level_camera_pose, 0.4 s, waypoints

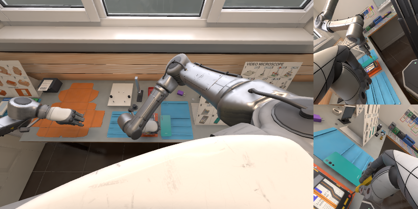R -22 721 231, 6 100 2, 99 -6 8, 4, tips 17 42 133, 26 62 135, 7 63 135, -11 36 73. L -407 596 217, 30 95 0, -95 30 0, 0, tips 23 -48 87, 19 -50 134, 6 -47 80, -11 -44 71. Base. Head -18 60. Camera 836, 0 87 50, 100 0 0
R494680308506600502599494508004t500500500i500500500m500500500r500500500 L398649304530595500405530500000t500500500i500500500m500500500r500500500 B500500500 E500500

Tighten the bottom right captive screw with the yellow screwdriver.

R494681308506600502599494508000t504518493i498491497m499490495 Li499499500 E501500
